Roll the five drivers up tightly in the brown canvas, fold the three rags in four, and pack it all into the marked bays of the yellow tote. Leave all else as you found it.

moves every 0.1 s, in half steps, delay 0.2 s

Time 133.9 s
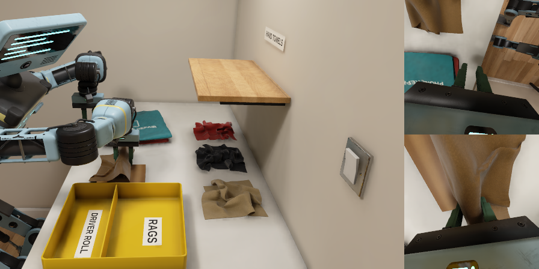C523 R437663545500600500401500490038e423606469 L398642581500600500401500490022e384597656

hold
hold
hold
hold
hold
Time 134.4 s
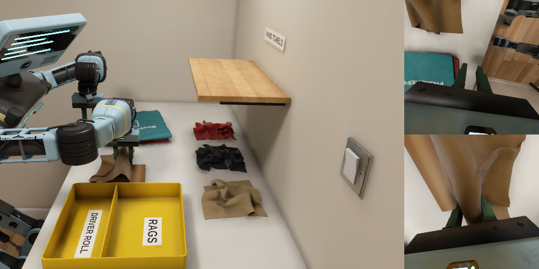C523 R437663545500600500401500490038e423606469 L398642581500600500401500490022e384597656

hold
hold
R500502500499500502495
hold
hold
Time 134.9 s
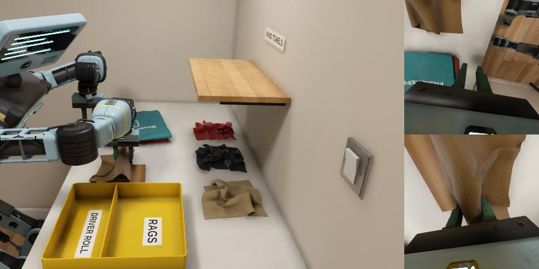C523 R437663545500600500401500490038e423606469 L398642581500600500401500490022e384597656

hold
hold
hold
hold
hold
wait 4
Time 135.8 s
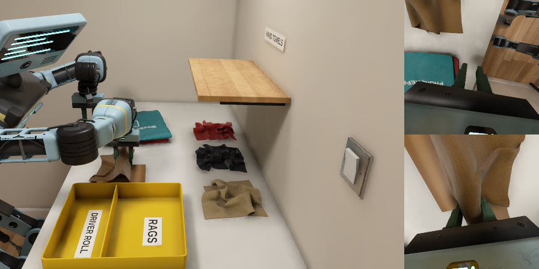C523 R437663545500600500401500490038e423606469 L398642581500600500401500490022e384597656

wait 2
R502496501
R500490500
R500484500501500498500
R500480500
R500478497
R500478497
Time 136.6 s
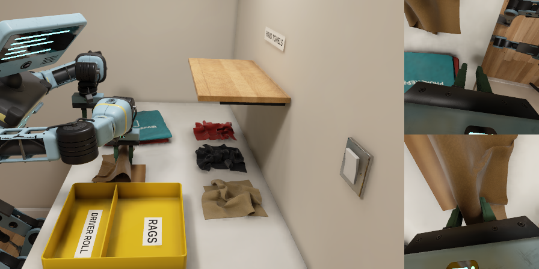C523 R437661545500600500401500490037e423605469 L398642581500600500401500490022e384597656

R500478497500500500497
R500476497
R500478494
R500482494
R500488494
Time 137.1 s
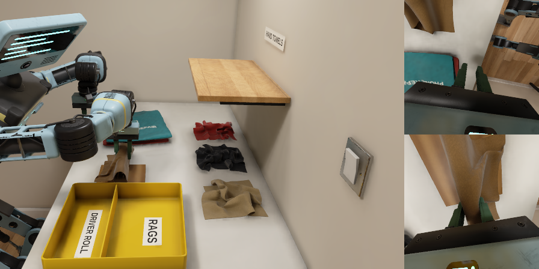C523 R437655544500600500401500490031e423602468 L398642581500600500401500490022e384597656

hold
R500500500500500500503
R500500500
hold
hold
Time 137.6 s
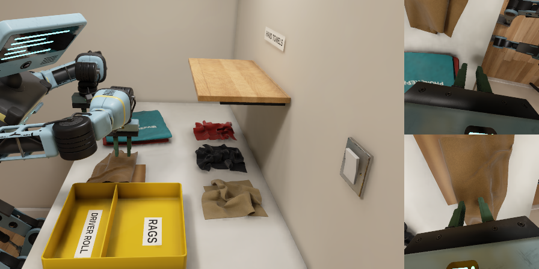C523 R437652543500600500401500490031e423601467 L398642581500600500401500490022e384597656

hold
hold
hold
hold
hold
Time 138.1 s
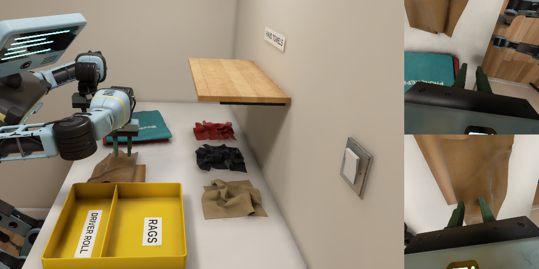C523 R437652543500600500401500490034e423601467 L398642581500600500401500490022e384597656

R500500500500500500503 L501502496498494499504
R502498501500500500509 L502504489497486497513
L505506483494476498500
R503498503500500500506 L506506478494472498508
R503498503 L507508477493470496500
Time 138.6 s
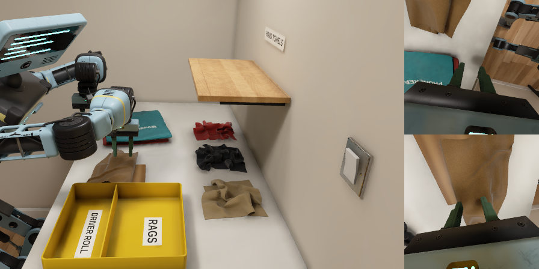C523 R437652543500600500401500490043e423601467 L398642580501600499401500485035e384597656

R502496501500500500507 L508510475493468496508
R502496501 L508510475493468496500
R504498501500500500506 L508510475493468496508
R504498501 L510510477493468496500
R503498503500500500506 L511510475493468496509e509496489
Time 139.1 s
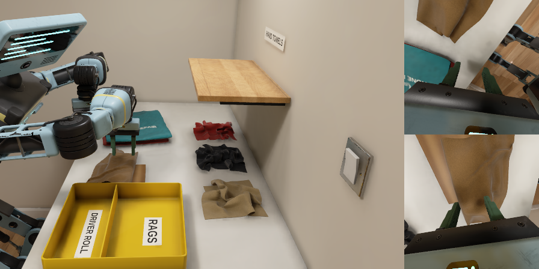C523 R438651544500600500401500490056e423601468 L400644573505600493410501457051e387597653

R503500503 L512512474493468496500e510492485
R503500503500500500506 L512512474493470496506e512498486
L514512475492470493500
R504500501500500500506 L514512475494470492506
R504500501 L515512471495470493500
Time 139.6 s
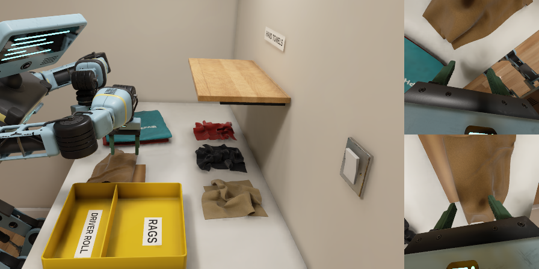C523 R439651544500600500401500490074e423601469 L403647566511599489426500432074e390597649

R504500501500500500506 L518512470495468493506
R504500501 L521512470495468490500
R505500504500500500506 L522512469495468490506
R505500504 L522514469495470490500
R504500501500500500506 L521518473495470490505
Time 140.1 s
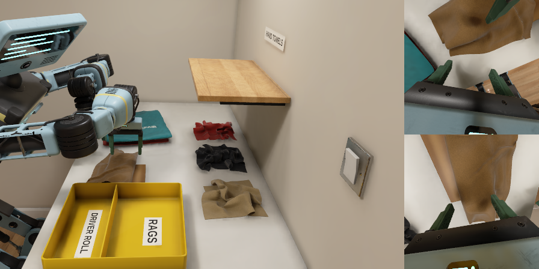C523 R440651545500600500401500490086e423601470 L408651559521597489449501414086e395597642

R503500500 L521520476497468492500e519500466
R502500501 L523520480497470492500e516500469
R502502501 L522528484497478495500e515510476
L518536489498488496500
R500504500 L515536495498494499500
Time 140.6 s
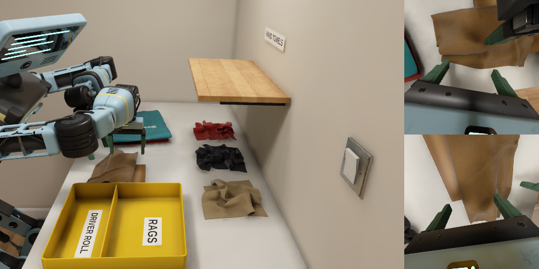C523 R441651545500600500401500490098e423601470 L414655552532595493476501403097e401597633

R500502500500500500503 L511528496498498499503
L507516498
L501504498
L500502500500500500497
hold
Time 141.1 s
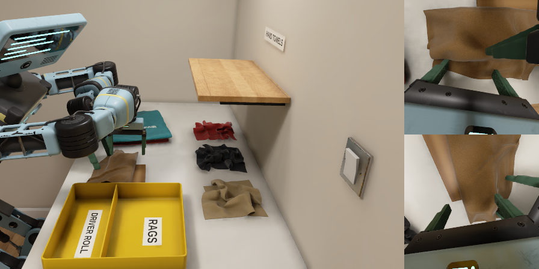C523 R441651546500600500401500490101e423601471 L418663550534594494483500402100e403602630

hold
hold
hold
L499504502
L497504503503500500500
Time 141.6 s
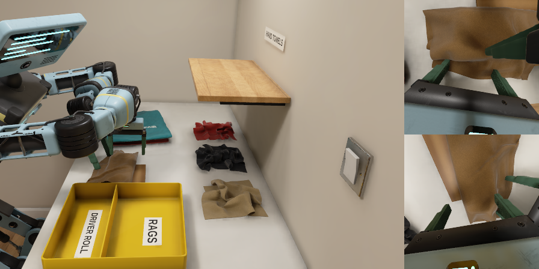C523 R441651546500600500401500490101e423601471 L418663550534594493482499402097e403602630

L497506503503500500503
L497508503
L497508503502500501500
L499506502503500503497
hold
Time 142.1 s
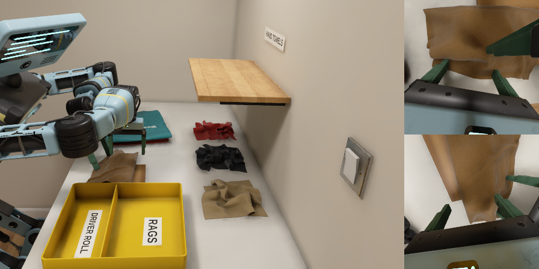C523 R441651546500600500401500490101e423601471 L417663550534594494482500402100e403602630

hold
hold
hold
hold
L502506501503500500503
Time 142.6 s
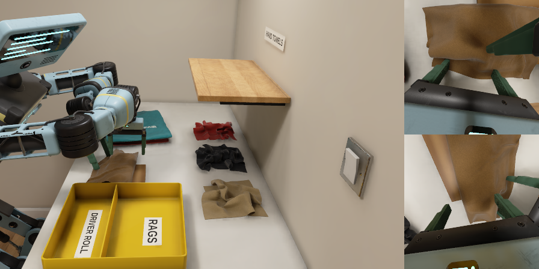C523 R441651546500600500401500490101e423601471 L417663550533594494482500402097e403602630

hold
hold
hold
hold
L500504500
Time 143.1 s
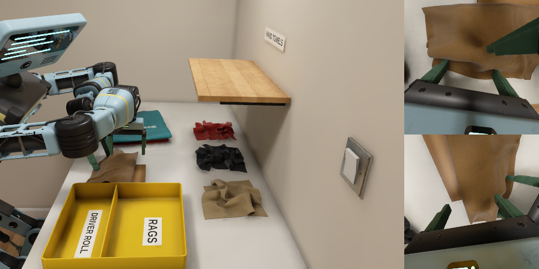C523 R441651546500600500401500490101e423601471 L417664550533594494482500402100e403602630

hold
L500506500
hold
hold
hold
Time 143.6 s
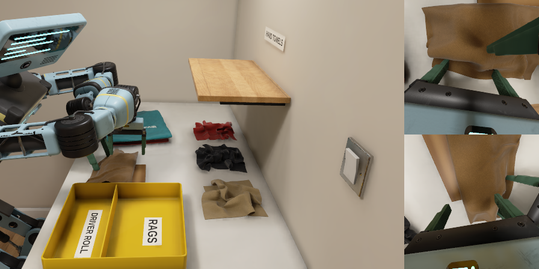C523 R441651546500600500401500490101e423601471 L417664550534594494482500402100e403603630

L499506502502498501500
L499504502502496501500
L497504500503494500500
L493506499501492498497
L492506501501492498500
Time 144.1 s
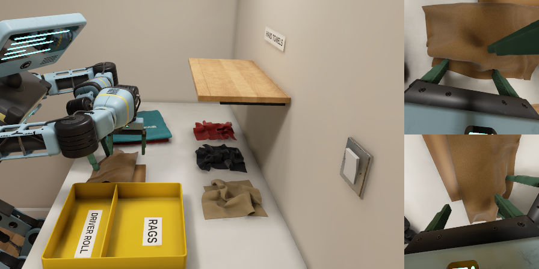C523 R441651546500600500401500490101e423601471 L417664550533594494483500401100e403603630

L492504501503490500500
L492504501503490500500
L491506498502492501500
L492506501502492501500
L492506501503490500503
